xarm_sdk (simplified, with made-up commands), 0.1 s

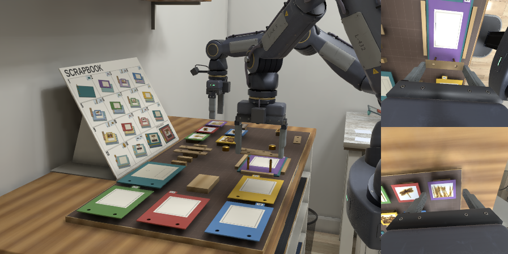R 638 -395 65, 0 0 -100, 1 -100 0, 92. L 392 59 71, 0 0 -100, -100 -1 0, 95. Base. Camera 190 1128 374, 33 -92 -22, -94 -34 1
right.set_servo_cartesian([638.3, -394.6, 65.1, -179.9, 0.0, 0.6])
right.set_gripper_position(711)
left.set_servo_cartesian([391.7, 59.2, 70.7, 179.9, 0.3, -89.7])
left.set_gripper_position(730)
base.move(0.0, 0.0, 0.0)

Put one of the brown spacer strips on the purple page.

right.set_servo_cartesian([638.4, -394.6, 65.0, -179.9, 0.0, 0.6])
left.set_servo_cartesian([391.6, 58.6, 67.1, 179.9, 0.3, -89.7])
left.set_gripper_position(654)
